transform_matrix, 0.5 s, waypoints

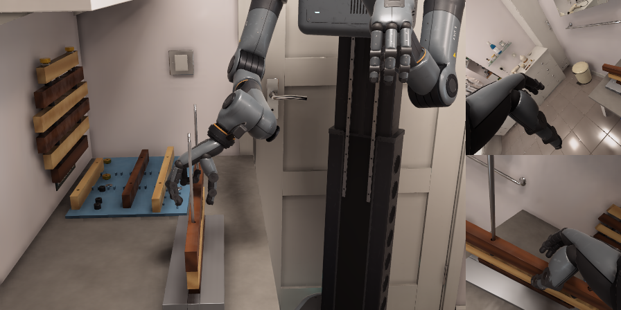R 607 -144 167, 19 11 -98, 55 -83 2, 51, tips 17 12 124, 27 79 125, 6 79 124, -13 40 65. L 509 216 464, 0 0 -100, -94 -33 0, 96, tips 17 13 122, 29 -106 123, 6 -107 125, -18 -107 121. Camera 1424 490 627, -79 -51 -33, -54 84 -2
right matrix: 0.813 0.551 0.189 0.607 0.541 -0.834 0.105 -0.144 0.215 0.017 -0.976 0.167; gripper: 0.051; thumb: 0.017 0.012 0.124; index: 0.027 0.079 0.125; middle: 0.006 0.079 0.124; ring: -0.013 0.040 0.065
left matrix: 0.330 -0.944 -0.001 0.509 -0.944 -0.330 0.003 0.216 -0.003 0.000 -1.000 0.464; gripper: 0.096; thumb: 0.017 0.013 0.122; index: 0.029 -0.106 0.123; middle: 0.006 -0.107 0.125; ring: -0.018 -0.107 0.121

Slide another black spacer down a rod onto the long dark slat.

right matrix: 0.811 0.552 0.195 0.607 0.543 -0.834 0.099 -0.145 0.218 0.025 -0.976 0.193; thumb: 0.017 0.013 0.124; index: 0.026 0.080 0.125; ring: -0.013 0.040 0.067
left matrix: 0.329 -0.944 -0.001 0.510 -0.944 -0.329 0.003 0.216 -0.003 0.000 -1.000 0.465
